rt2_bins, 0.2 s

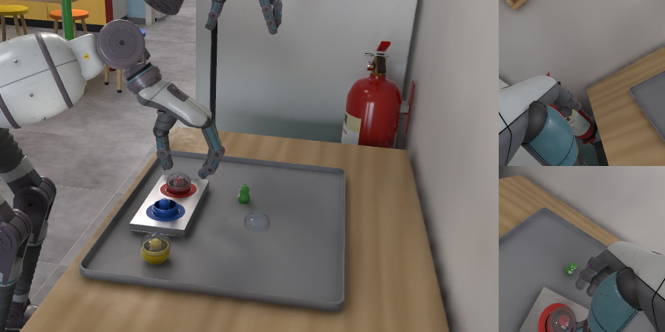R 580 -367 848, 0 0 -100, 98 -17 0, 54, tips 22 20 153, 34 95 155, 8 95 155. L 661 -33 1049, 0 0 -100, -100 0 0, 119, tips 21 14 152, 30 -130 154, 6 -130 154. Camera 720 -1364 1324, -2 90 -43, 100 4 5

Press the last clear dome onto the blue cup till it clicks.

0 157 112 128 128 128 128 132 128 129 128 128 128 128 129 127 128 128 128 128 128 128 128 0 128 128 128 128 128 128 128 128 128
